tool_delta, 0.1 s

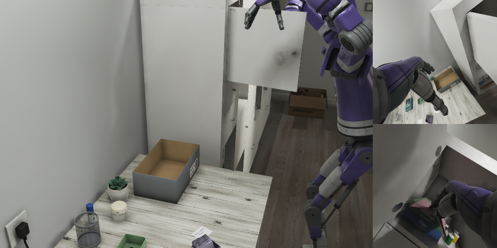R 252 455 1770, -72 69 7, -69 -72 6, 0, tips 13 40 124, 22 49 125, 5 51 127, -13 47 122. L 281 265 1390, 0 100 0, 95 0 -32, 96, tips 15 12 123, 21 -106 124, 4 -106 125, -13 -107 122. Camera 947, 0 43 90, 100 1 0

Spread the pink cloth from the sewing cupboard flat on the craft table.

R503492487508511488500t506537480i495478488m500485492r500500500 L501500500
